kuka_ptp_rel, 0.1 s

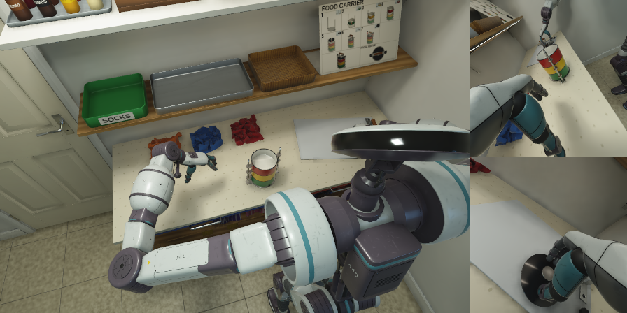R joints 59 82 -76 113 34 -40 63, 564 -475 846, -1 0 -100, 100 -9 -1, 60, tips 22 17 153, 29 98 154, 6 98 154. L joints 30 68 -20 108 98 -71 -56, 542 387 951, 0 1 -100, -25 97 1, 119, tips 21 14 152, 30 -130 154, 6 -130 154. Torso joints 530. Base. Camera -160 389 2036, 56 -14 -81, -27 -96 -2

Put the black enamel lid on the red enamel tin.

; hold
